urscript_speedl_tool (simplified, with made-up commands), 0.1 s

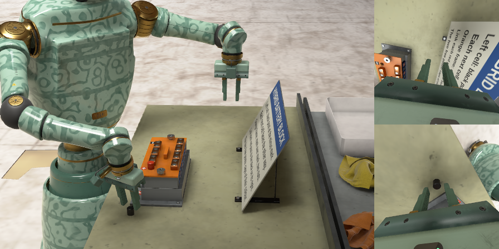R -177 836 1462, 11 98 17, -82 -1 57, 37. L 135 657 1847, -1 100 0, 99 1 -12, 30. Base. Camera 875, -1 38 93, 100 2 0

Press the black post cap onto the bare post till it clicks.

right: speedl(in_tool([0.008, 0.002, 0.047, 0.00, 0.00, 0.00]), a=5)
right: rq_move(169)
left: speedl(in_tool([0.000, 0.000, 0.000, 0.00, 0.00, 0.00]), a=5)
left: rq_move(186)
set_base([0.000, 0.000, 0.00])
